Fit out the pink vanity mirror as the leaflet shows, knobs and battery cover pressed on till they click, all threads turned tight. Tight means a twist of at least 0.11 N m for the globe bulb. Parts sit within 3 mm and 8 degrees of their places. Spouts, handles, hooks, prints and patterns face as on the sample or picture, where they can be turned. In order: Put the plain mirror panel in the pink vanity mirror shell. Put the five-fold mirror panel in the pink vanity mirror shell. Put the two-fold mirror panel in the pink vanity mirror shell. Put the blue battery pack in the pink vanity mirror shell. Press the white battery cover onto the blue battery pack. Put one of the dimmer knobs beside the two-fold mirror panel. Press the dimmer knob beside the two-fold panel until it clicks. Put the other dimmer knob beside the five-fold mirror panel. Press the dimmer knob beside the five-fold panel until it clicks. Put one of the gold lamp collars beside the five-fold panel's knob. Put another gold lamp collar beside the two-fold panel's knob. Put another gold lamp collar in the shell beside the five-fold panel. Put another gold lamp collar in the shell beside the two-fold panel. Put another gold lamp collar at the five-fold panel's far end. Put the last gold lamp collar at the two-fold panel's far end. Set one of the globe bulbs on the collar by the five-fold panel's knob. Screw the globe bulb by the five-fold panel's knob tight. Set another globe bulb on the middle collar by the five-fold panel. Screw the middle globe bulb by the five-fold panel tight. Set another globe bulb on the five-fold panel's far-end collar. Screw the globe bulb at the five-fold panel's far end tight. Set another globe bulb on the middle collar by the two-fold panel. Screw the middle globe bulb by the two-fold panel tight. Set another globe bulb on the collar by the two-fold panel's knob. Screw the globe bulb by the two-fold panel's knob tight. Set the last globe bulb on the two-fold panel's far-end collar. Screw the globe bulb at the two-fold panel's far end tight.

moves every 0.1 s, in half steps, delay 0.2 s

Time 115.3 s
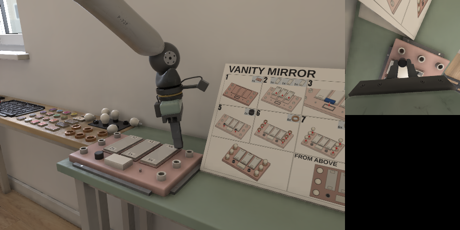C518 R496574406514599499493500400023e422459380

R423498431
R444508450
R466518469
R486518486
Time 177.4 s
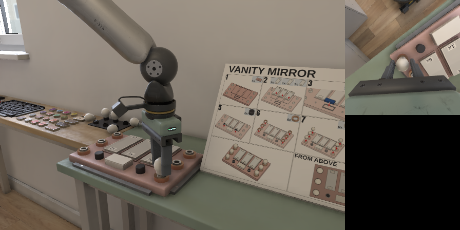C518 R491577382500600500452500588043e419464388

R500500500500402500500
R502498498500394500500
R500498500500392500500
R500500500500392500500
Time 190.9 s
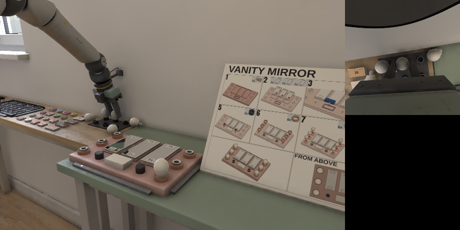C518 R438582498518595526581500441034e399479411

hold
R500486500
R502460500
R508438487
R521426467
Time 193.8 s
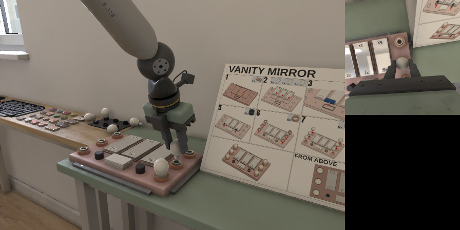C518 R500572397518595526581500441033e433453348

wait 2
R500508500
R500516500
R500520500
R498516500
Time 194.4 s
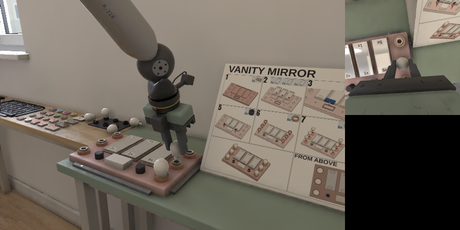C518 R500573396518595526581500441033e434454348

R498510500
hold
hold
R500502500500500500510
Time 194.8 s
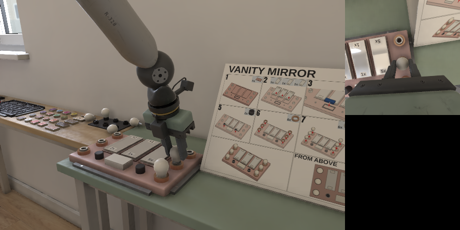C518 R500576396518595526581500441033e435455349

R500502500500500500509
hold
hold
R500500500492484499500
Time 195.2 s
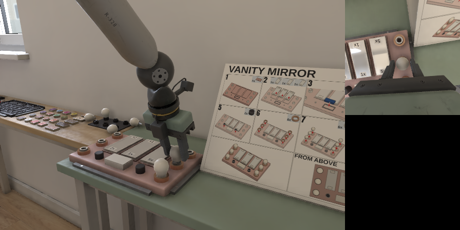C518 R500576396518595526581500441042e436455349

R500500500482456497500
R500500500474430496500
R500500498470412496500
R500500498472402496500
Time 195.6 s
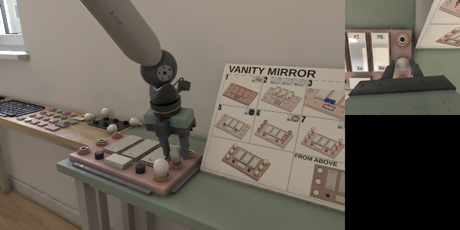C518 R500576396513597519595493469042e437456350

R500500498476400499500
R498500498477400503500
R498500500479398505500
R500500500485398506500e521522495
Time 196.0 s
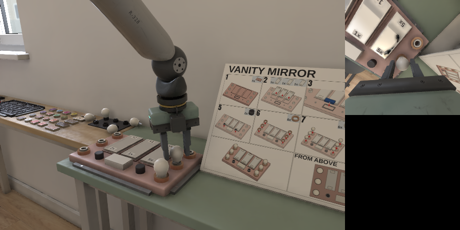C518 R500576396504600506589494544042e442461349

R500500500493400503500
R500500500498398500500
R500500498500398500500
R500500500500398500500
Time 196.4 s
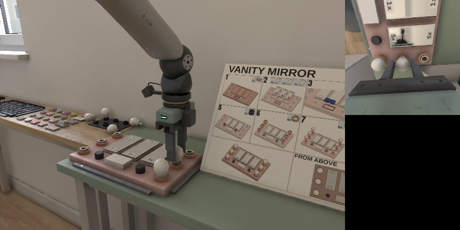C518 R500576396500600500532500595042e446465345

R500500500500398500500
R500502502500406500500
R500500500502418500500
R500500500502442500500
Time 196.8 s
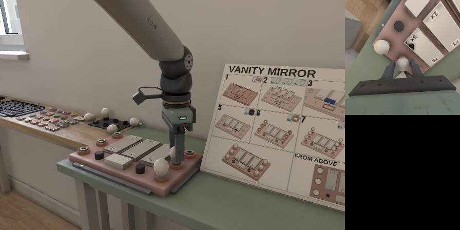C518 R500576396500600499458501591042e450468339

R500500500500474500500
R500500502
hold
hold
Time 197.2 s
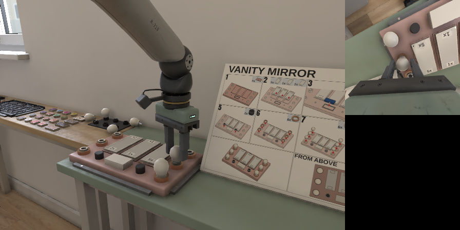C518 R500576396500600500436500577042e451469336

R500500500500500500494
hold
R500500500500500500494
hold
R500500500500500500494
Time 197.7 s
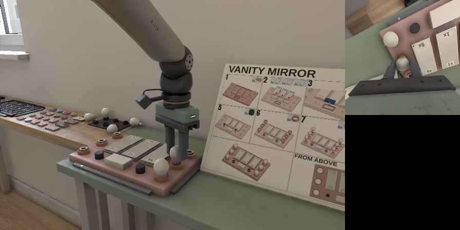C518 R500576396500600500436500577033e451470336

hold
R500500500500518500500
R500500500500552500500
R500500500500580500500
R500500500500598500500
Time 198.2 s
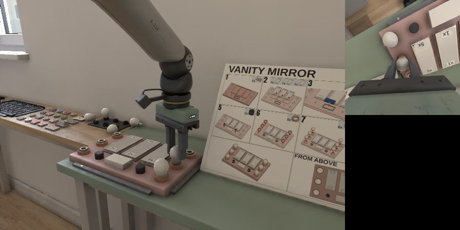C518 R500576396500600500445500583033e450469338

R500500500500606500500
R500500500500608500500
R500502500500608500500
R500502500500610500500
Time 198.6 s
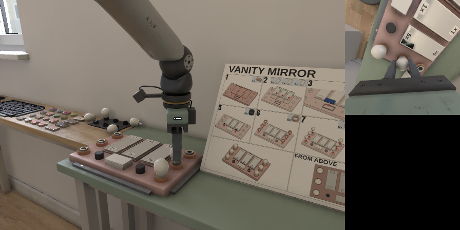C518 R500576396500600500516500599033e446465344

R500502500500610500500
R500502500500608500500
R500502500500608500500
R500502500498608500500
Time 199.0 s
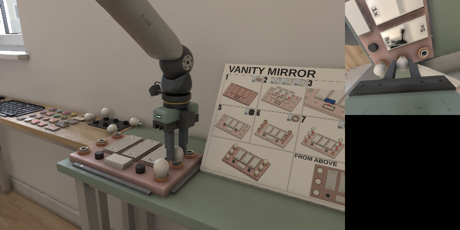C518 R500576396500600500584500554033e443463351

R500502500498608500500
R500502500500608500500
R500502500500608500500
R500502500500608500500
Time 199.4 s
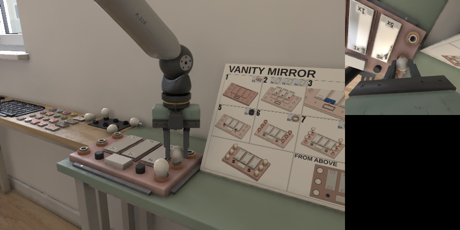C518 R500576396500600500597500475033e439461359

R500502500500610500500
R500502500500608500500
R500502500500608500500
R500502500500608500500
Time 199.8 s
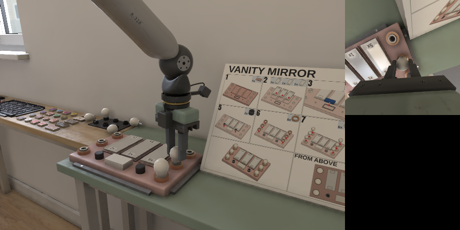C518 R500576396500600500547500412033e435461366

R500502500500608500500
R500502500500610500500
R500502500500610500500
R500502500500608500500
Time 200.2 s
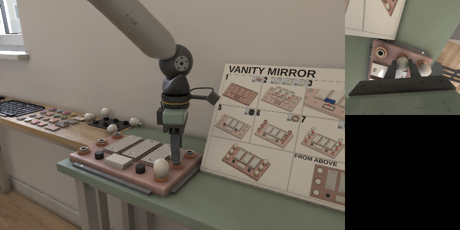C518 R500576396500600500467500406033e432462373

R500502500500608500500
R500502500500608500500
R500502500500608500500e482516540
R500502500500608500500
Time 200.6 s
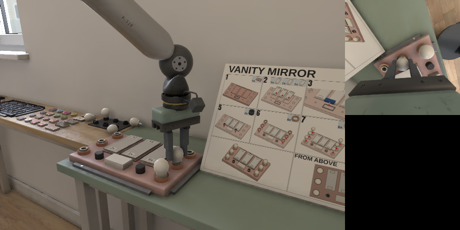C518 R500576396500600500408500461033e428464380

R500502500500608500500
R500502500500610500500
R500502500500602502500
R500502500500590502500
